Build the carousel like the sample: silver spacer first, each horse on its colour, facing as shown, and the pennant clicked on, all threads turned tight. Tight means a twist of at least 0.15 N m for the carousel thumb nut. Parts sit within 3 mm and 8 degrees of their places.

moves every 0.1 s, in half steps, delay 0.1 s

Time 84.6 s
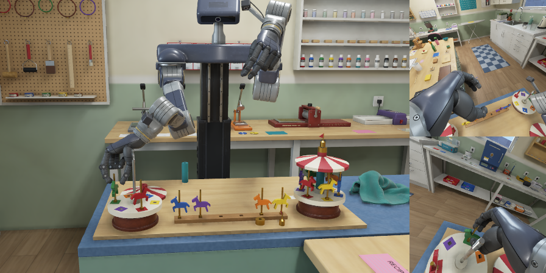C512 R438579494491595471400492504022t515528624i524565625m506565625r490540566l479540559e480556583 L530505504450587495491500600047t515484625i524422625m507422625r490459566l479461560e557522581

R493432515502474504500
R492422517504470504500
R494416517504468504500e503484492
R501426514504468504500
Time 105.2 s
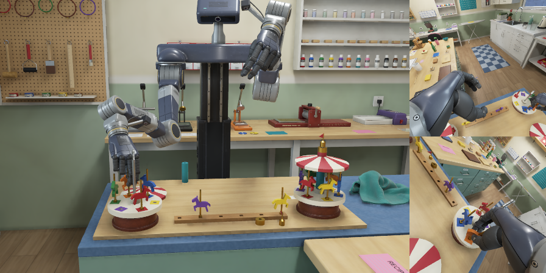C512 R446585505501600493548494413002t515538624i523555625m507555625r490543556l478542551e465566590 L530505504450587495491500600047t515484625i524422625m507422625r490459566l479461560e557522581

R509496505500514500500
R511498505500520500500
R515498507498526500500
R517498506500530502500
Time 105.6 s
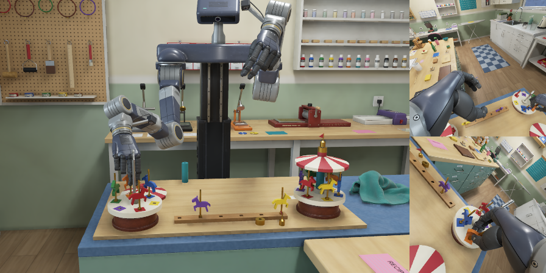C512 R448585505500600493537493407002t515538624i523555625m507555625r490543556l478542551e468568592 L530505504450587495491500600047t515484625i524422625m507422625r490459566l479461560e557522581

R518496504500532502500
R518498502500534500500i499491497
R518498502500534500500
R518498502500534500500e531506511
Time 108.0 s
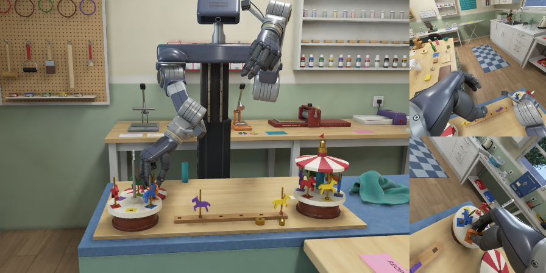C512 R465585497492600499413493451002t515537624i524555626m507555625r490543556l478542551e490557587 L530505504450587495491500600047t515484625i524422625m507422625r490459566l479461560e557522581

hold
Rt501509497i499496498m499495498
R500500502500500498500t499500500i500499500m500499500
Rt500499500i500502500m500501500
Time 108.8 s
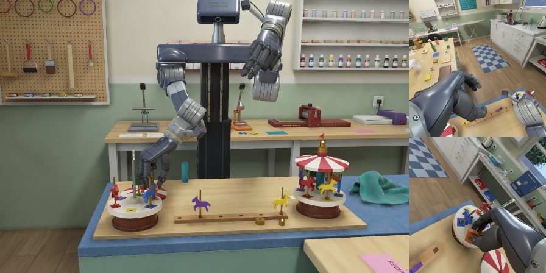C512 R465585497493600499413494451011t515533624i525559626m507559625r490543556l478542551e490557587 L530505504450587495491500600047t515484625i524422625m507422625r490459566l479461560e557522581

Ri499505500r500499504l501499503
Rr501497504l501499505
Rr500498504
Rr500498503l500499504
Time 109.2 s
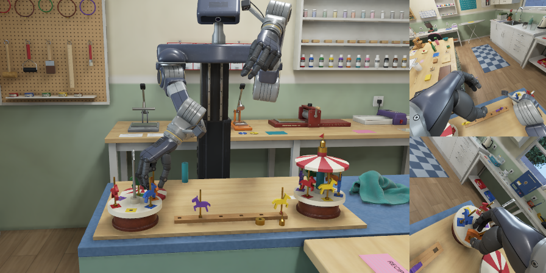C512 R465585497493600499413494451022t515528624i524566626m507565625r490540562l478540556e490557587 L530505504450587495491500600047t515484625i524422625m507422625r490459566l479461560e557522581

Rr500500502
R500490504r500500502
R500480502l501500501
R502468500r500501502
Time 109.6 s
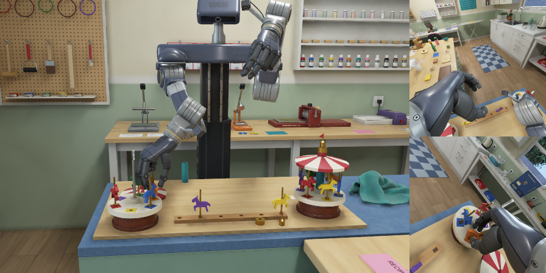C512 R465584497493600499413494451022t515528624i524566626m507565625r490540565l478539559e490557587 L530505504450587495491500600047t515484625i524422625m507422625r490459566l479461560e557522581

R504460498
R507452493500498500500
R513444491500496500500
R521450492498492498500
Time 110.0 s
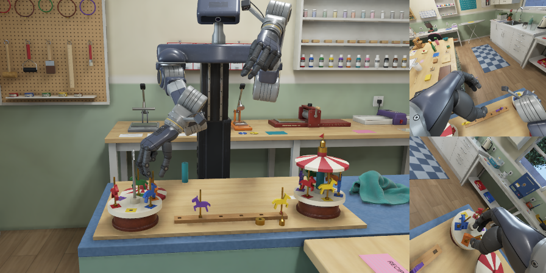C512 R466575495493600499414494450022t515528624i524566626m507565625r490540566l479539560e490553585 L530505504450587495491500600047t515484625i524422625m507422625r490459566l479461560e557522581

R530466495498488496500
R544488498498482496500
R562506502497476494500e526508516
R577518505497470492500
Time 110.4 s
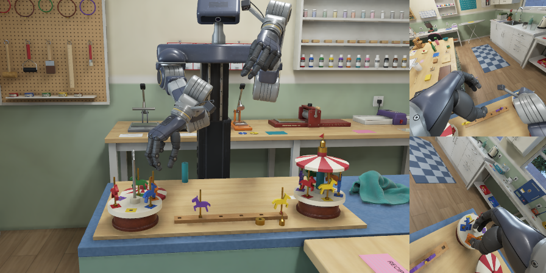C512 R474569494496600497420495441022t515528624i524566626m507565625r490540566l479539560e493550584 L530505504450587495491500600047t515484625i524422625m507422625r490459566l479461560e557522581

R583522506495468492500
R587524506495466490500
R589524504495464490500
R589524504495466490500
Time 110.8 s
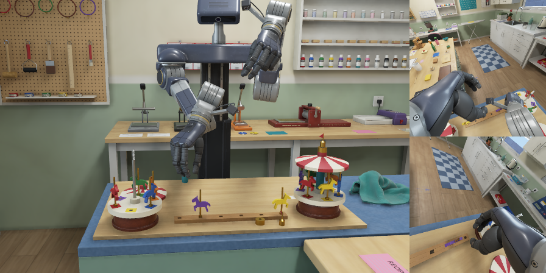C512 R493574494504600494437498422022t515528624i524566626m507565625r490540566l479539560e498554590 L530505504450587495491500600047t515484625i524422625m507422625r490459566l479461560e557522581

R587524504495466490500
R587526504495464490500
R589524504495464490500
R589524506497466490500
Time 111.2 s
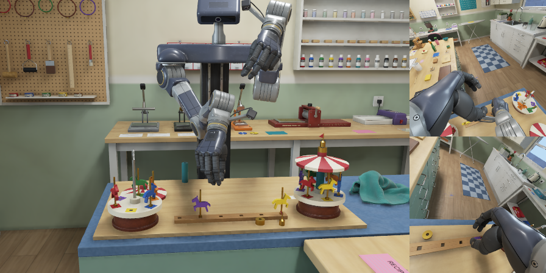C512 R513580494512599493460498408022t515528624i524566626m507565625r490540566l479539560e501558594 L530505504450587495491500600047t515484625i524422625m507422625r490459566l479461560e557522581

R589524506497466490500
R589522508495466490500
R593516509495464490500e517490506
R594510513495466490500
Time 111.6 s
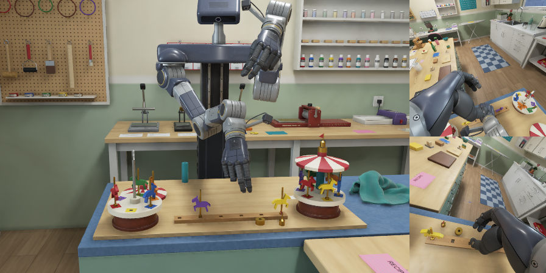C512 R534585496520598495485498401022t515528624i524566626m507565625r490540566l479539560e504559596 L530505504450587495491500600047t515484625i524422625m507422625r490459566l479461560e557522581

R590506516495470492500
R576506515495474494500
R557504511497480494500
R537510509497486494500
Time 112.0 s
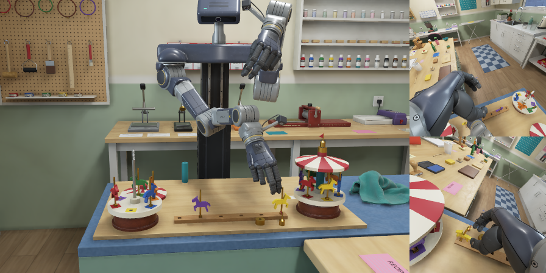C512 R552587498526597497507495400022t515528624i524566626m507565625r490540566l479539560e507556597 L530505504450587495491500600047t515484625i524422625m507422625r490459566l479461560e557522581

R517518506
R504518504500498498500
R500510502
hold
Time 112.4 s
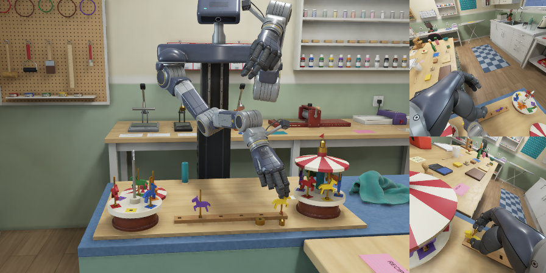C512 R556590499528596498512495401022t515528624i524566626m507565625r490540566l479539560e508556597 L530505504450587495491500600047t515484625i524422625m507422625r490459566l479461560e557522581

hold
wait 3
R494498503
hold
hold
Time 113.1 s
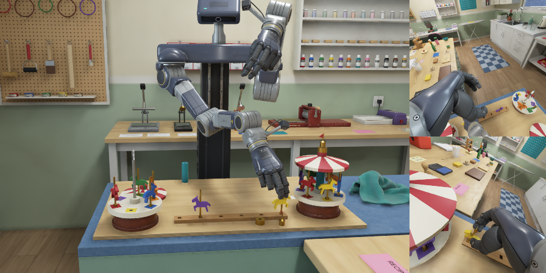C512 R556591499528596498511495401022t515528624i524566626m507565625r490540566l479539560e507556597 L530505504450587495491500600047t515484625i524422625m507422625r490459566l479461560e557522581

hold
R498512502
R496524502
R496526502
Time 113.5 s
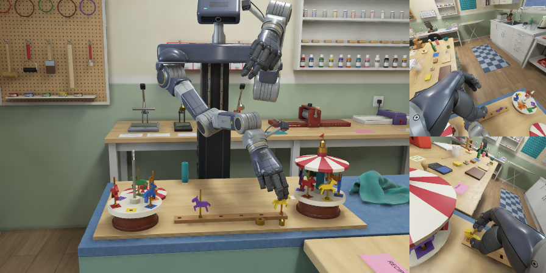C512 R556592499528596498511495401022t515528624i524566626m507565625r490540566l479539560e507556597 L530505504450587495491500600047t515484625i524422625m507422625r490459566l479461560e557522581

R496520502500502500500
hold
R498502502
hold
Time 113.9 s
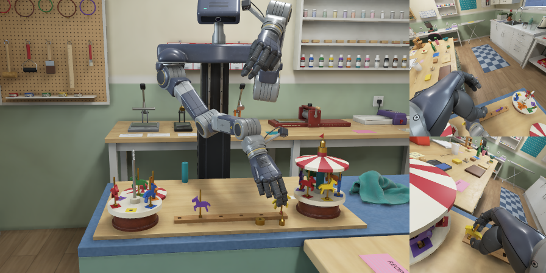C512 R555597499528596498511495401022t515528624i524566626m507565625r490540566l479539560e506557598 L530505504450587495491500600047t515484625i524422625m507422625r490459566l479461560e557522581

hold
Rt500504500i500495500m499496500
Rt500505500i500494500m499495500
Ri500494500m500495500
Rt500504500i500494500m500495500
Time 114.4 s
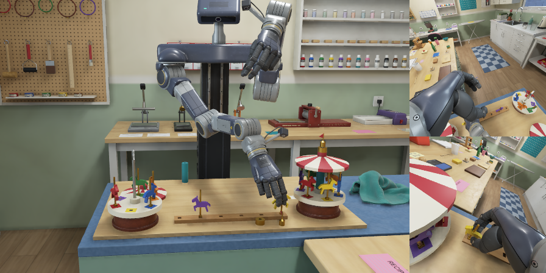C512 R555597499528596498511495401014t515532624i524561626m506561625r490540566l479539560e506557598 L530505504450587495491500600047t515484625i524422625m507422625r490459566l479461560e557522581

Rt500504500i500494500m500495500
Rt500504500i500494500m500495500
Rt500504500i500494499m500495500
Rt500501500i500497499m500499500
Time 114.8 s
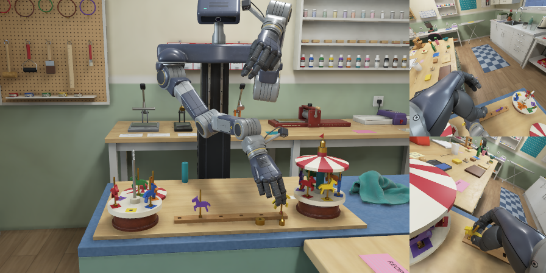C512 R555597498528596498511495401005t515535625i524555626m506556626r490540566l479539560e506557598 L530505504450587495491500600047t515484625i524422625m507422625r490459566l479461560e557522581

Rt501509497i499495498m500497498r500500499l500500499
Rt502517494i498493497m500494496r500500497l500500497
R498498504t502521492i497490496m499491495
R498490504r500500497l501500497
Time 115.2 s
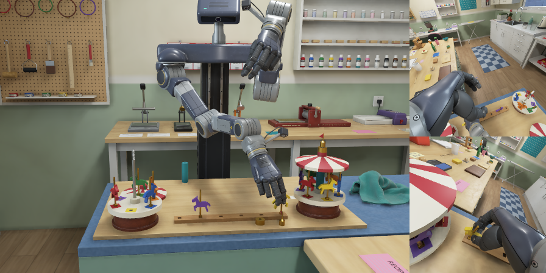C512 R555597499528596498511495401003t515536624i524554626m507555625r490540564l479539558e506557598 L530505504450587495491500600047t515484625i524422625m507422625r490459566l479461560e557522581

R498480502i497489496m499491496r500500497
R498474502r500500497l501501498
R496472502r500500497l500500498
R488470501
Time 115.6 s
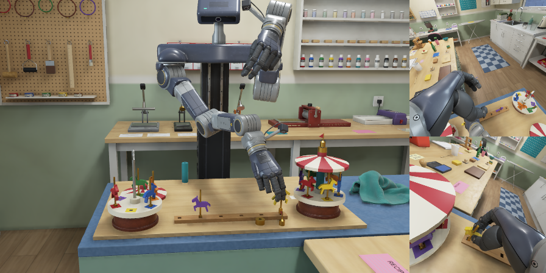C512 R555593499528596498511495401002t515536624i523554626m506555625r490540561l479540555e507557598 L530505504450587495491500600047t515484625i524422625m507422625r490459566l479461560e557522581

R476468498t503520492r500501497l500500498
R455460494500502500500
R437452492500504500500
R425444489500504500500r499501498l500501498
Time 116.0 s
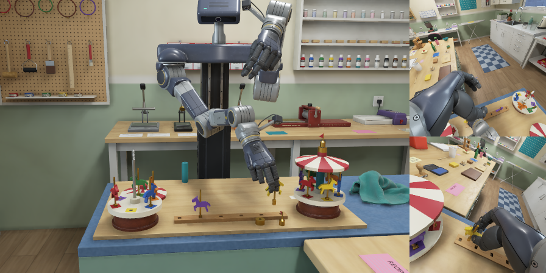C512 R548585497528596497510495401002t515537624i523554626m506555625r490541558l479540553e506557597 L530505504450587495491500600047t515484625i524422625m507422625r490459566l479461560e557522581

R418442487500504500500
R410450482500504500500
R404462481500504500500r500502499l500501499e477486474
R399476477
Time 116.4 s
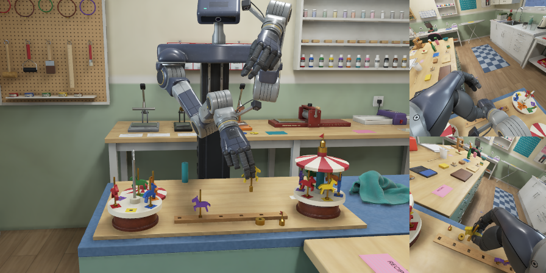C512 R532575494528596497507494400002t515537624i523554626m506555625r490542556l478541551e502557594 L530505504450587495491500600047t515484625i524422625m507422625r490459566l479461560e557522581

R399488475500502500500
R399494473502504500500
R399494473
R399494475500502502500
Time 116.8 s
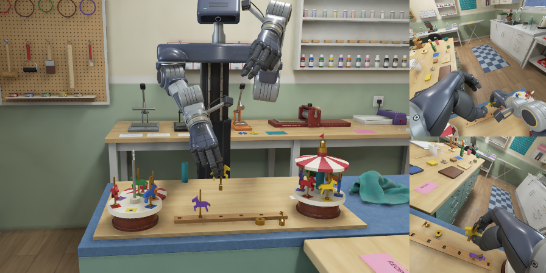C512 R510572488528596496504495400002t515537624i523554626m506555625r490543556l478542550e495554588 L530505504450587495491500600047t515484625i524422625m507422625r490459566l479461560e557522581

R399494475498504500500
R399494475498504500500
R399492473
R401492473500502500500
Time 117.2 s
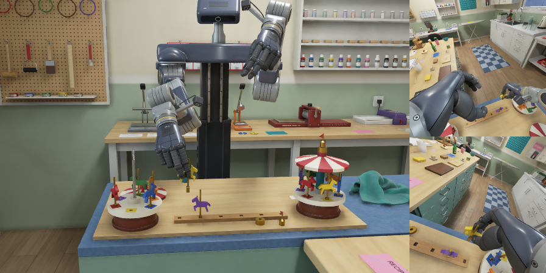C512 R485571481528596495502495400002t515537624i523554626m506555625r490543556l478542550e484551582 L530505504450587495491500600047t515484625i524422625m507422625r490459566l479461560e557522581

R401492475500504500500
R408494478
R418496481498504500500
R431504492
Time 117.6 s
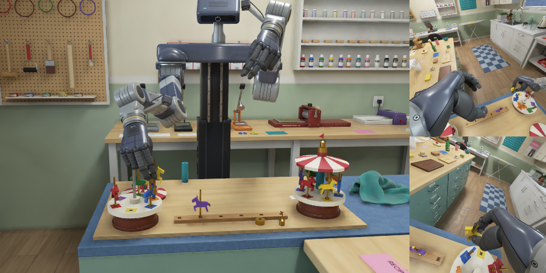C512 R463570475528596495500495400002t515537624i523554626m506555625r490543556l478542550e471543576 L530505504450587495491500600047t515484625i524422625m507422625r490459566l479461560e557522581

R444518507
R453530516500502502500
R464536521e493518507
R478536518
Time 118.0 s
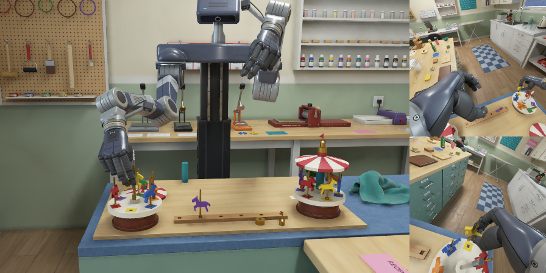C512 R451575476527596495498495400002t515537624i523554626m506555625r490543556l478542550e464543575 L530505504450587495491500600047t515484625i524422625m507422625r490459566l479461560e557522581

R491532513
R499518506
hold
R502496504
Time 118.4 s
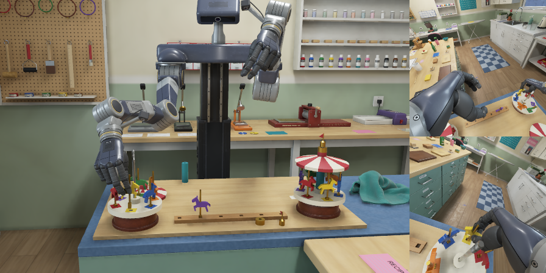C512 R449581478527596495498495400002t515537624i523554626m506555625r490543556l478542550e464546577 L530505504450587495491500600047t515484625i524422625m507422625r490459566l479461560e557522581

hold
R502498504500502500500
R504500502500508496500
R504502502497512494500
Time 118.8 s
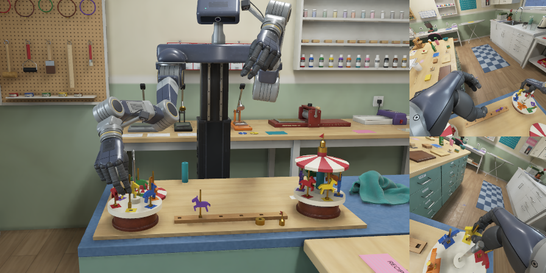C512 R449581478528596494497495400002t515537624i523554626m506555625r490543556l478542550e464546577 L530505504450587495491500600047t515484625i524422625m507422625r490459566l479461560e557522581

R504504504
R502504504
R502502502
R500504502
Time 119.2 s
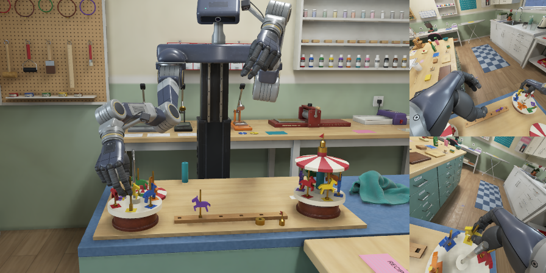C512 R449582477529595492492494400002t515537624i523554626m506555625r490543556l478542550e465548578 L530505504450587495491500600047t515484625i524422625m507422625r490459566l479461560e557522581

R500506504
R502506504
R502506504
R502506504
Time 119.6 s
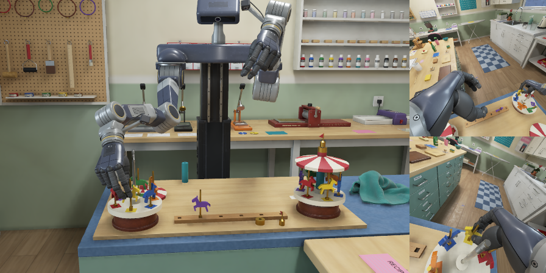C512 R449584477529595492492494400002t515537624i523554626m506555625r490543556l478542550e465549578 L530505504450587495491500600047t515484625i524422625m507422625r490459566l479461560e557522581

hold
hold
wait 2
R502498504
R504498504
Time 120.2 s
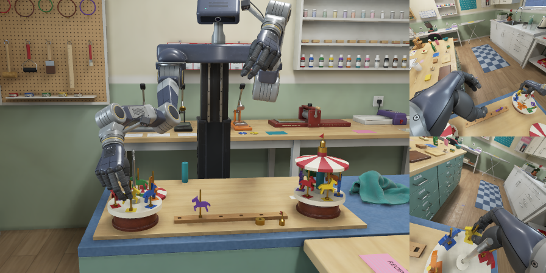C512 R449585477529595492492494400002t515537624i523554626m506555625r490543556l478542550e465549578 L530505504450587495491500600047t515484625i524422625m507422625r490459566l479461560e557522581

hold
hold
hold
Rt501510497i499494498m500495498
Rt501500500i500499500m500499500
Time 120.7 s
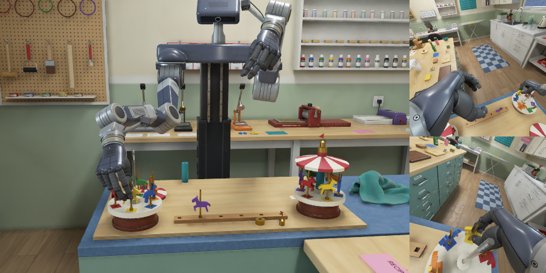C512 R450585477529595492492494400002t515537624i523554626m506555625r490543556l478542550e465549578 L530505504450587495491500600047t515484625i524422625m507422625r490459566l479461560e557522581

Rt500499500i500501500m500501500
Rt500498500i499503500m500503500
R502498504t500497500i500504500m500504500
Rt500493500i500510500m500508500r500499502l500499501
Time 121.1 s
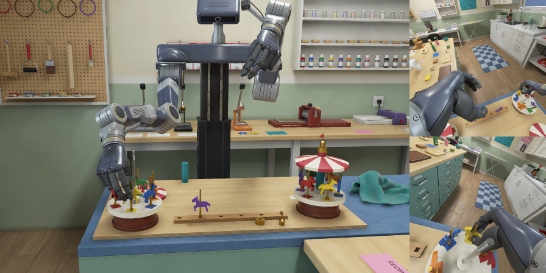C512 R450585477529595492492494400008t515534624i523556626m506557626r490543556l478542550e465549578 L530505504450587495491500600047t515484625i524422625m507422625r490459566l479461560e557522581

Rm500508500r500496504l501498505
Rt500497500i500506499r500499505l500499504
Rr500499503l501498504
Rr500501504l501499504
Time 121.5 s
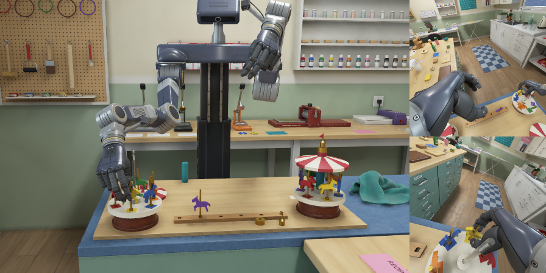C512 R450585477529595492492494400022t515528625i523565626m506565626r490541560l478540555e465549578 L530505504450587495491500600047t515484625i524422625m507422625r490459566l479461560e557522581

Rl501499504
Rr500500503
R502490504r500500502
R502478504l500500501
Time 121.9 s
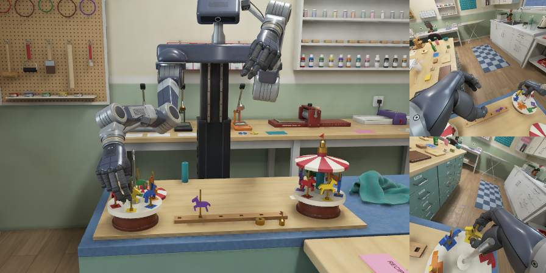C512 R450585477529595492492494400022t515528625i523566625m506566626r490541564l479539559e465549578 L530505504450587495491500600047t515484625i524422625m507422625r490459566l479461560e557522581

R498466502r500499501
R494458501500500502500r500499501
R488444501500500504500r500499501
R482426500501498506500
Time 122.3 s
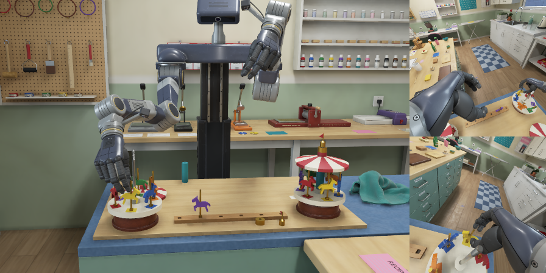C512 R449578477529595492492494400022t515528625i523566625m506566626r490540565l479539560e465547577 L530505504450587495491500600047t515484625i524422625m507422625r490459566l479461560e557522581

R480416498501498506500
R486420499501498508500
R500436504499498508500
R519456510499498508500
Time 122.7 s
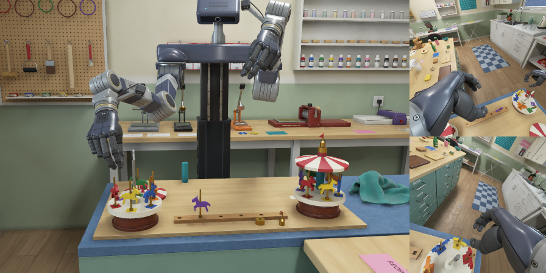C512 R445560476523597493494494400022t515528625i523566625m506566626r490540566l479539560e462538574 L530505504450587495491500600047t515484625i524422625m507422625r490459566l479461560e557522581

R542474516501496510500
R564490522501496512500
R583502528499496514500
R597510533499496516500e568540522
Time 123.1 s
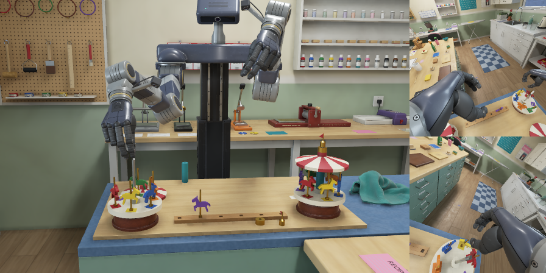C512 R455556480516599493497493400022t515528625i523566625m506566626r490540566l479539560e468540574 L530505504450587495491500600047t515484625i524422625m507422625r490459566l479461560e557522581

R606512534501494516500e569536528
R608510534501494516500
R604512535501496516500
R597514533499496516500
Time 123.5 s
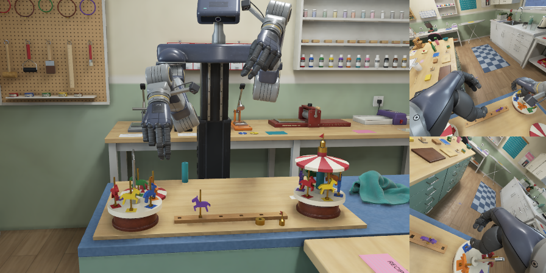C512 R477559487503600494502494400022t515528625i523566625m506566626r490540566l479539560e483549580 L530505504450587495491500600047t515484625i524422625m507422625r490459566l479461560e557522581

R583524528501496514500
R566536522501496512500
R550556515501496510500
R535576511501496508500
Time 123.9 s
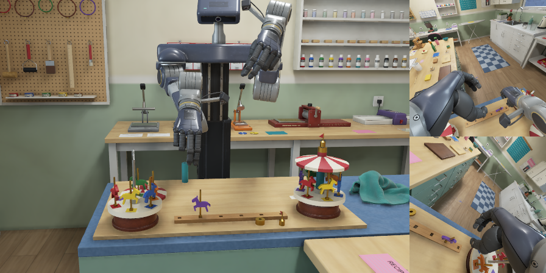C512 R494566492493600494505494400022t515528625i523566625m506566626r490540566l479539560e491555587 L530505504450587495491500600047t515484625i524422625m507422625r490459566l479461560e557522581

R527588508501498508500
R523588508499498508500
R517574506499498506500
R509554505
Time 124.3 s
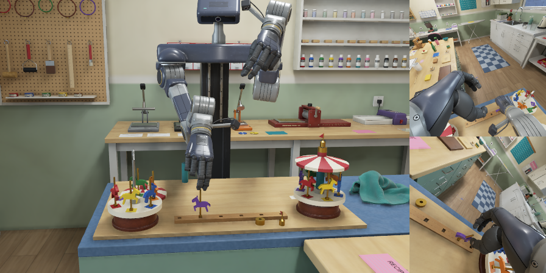C512 R499585493487599494507495400022t515528625i523566625m506566626r490540566l479539560e491563593 L530505504450587495491500600047t515484625i524422625m507422625r490459566l479461560e557522581

R502532504
R500512502
hold
hold
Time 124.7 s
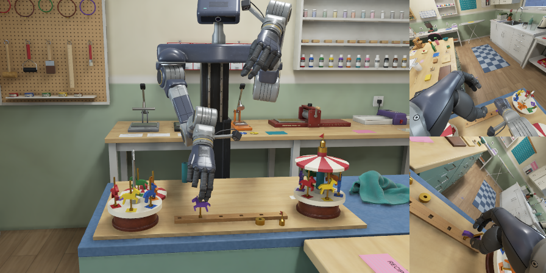C512 R500591493486599494507495400022t515528625i523566625m506566626r490540566l479539560e491566596 L530505504450587495491500600047t515484625i524422625m507422625r490459566l479461560e557522581

hold
hold
hold
R498498502
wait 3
R498512502
R498526502
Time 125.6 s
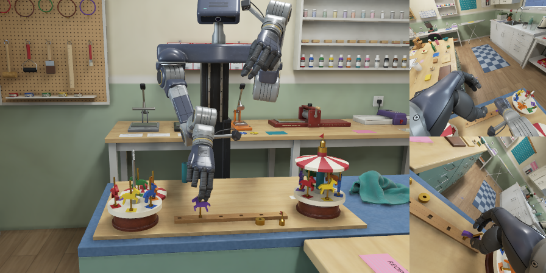C512 R500591493487599494507495400022t515528625i523566625m506566626r490540566l479539560e491566595 L530505504450587495491500600047t515484625i524422625m507422625r490459566l479461560e557522581

R498528502
R500522502
R500512502
hold
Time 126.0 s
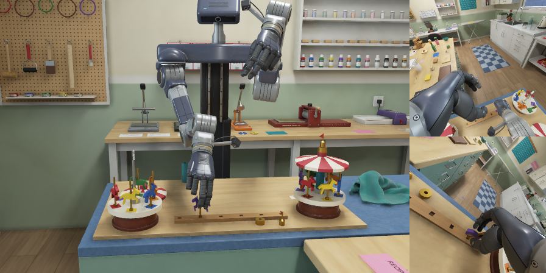C512 R499597493487599494507495400022t515528625i523566625m506566626r490540566l479539560e490567597 L530505504450587495491500600047t515484625i524422625m507422625r490459566l479461560e557522581

hold
Rt500505500i500496500m500495500
Ri500495500m500494500
Rt500505500i500495500m500494500
Rt500505500i500495500m500494500
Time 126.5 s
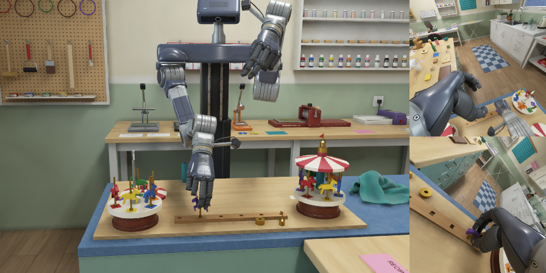C512 R499597493486599494507495400014t515532625i523562625m506561626r490540566l479539560e490568597 L530505504450587495491500600047t515484625i524422625m507422625r490459566l479461560e557522581

Rt500505500i500495500m500494500
Rt500505500i500495500m500494500
Rt500500499i500495500m500498500
Rt500505498i500498499m500497498
